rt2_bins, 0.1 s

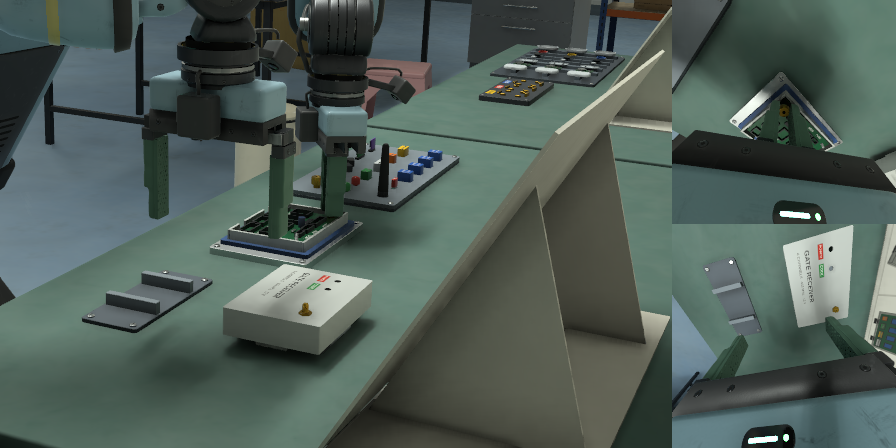R 610 -268 114, 1 0 -100, 100 5 1, 109. L 573 56 37, 0 -1 -100, 62 -79 1, 14. Base. Camera 1104 -1095 412, -39 87 -30, 90 43 5

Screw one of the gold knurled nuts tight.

0 128 128 128 128 128 128 1 128 128 128 129 127 85 255 128 128 128
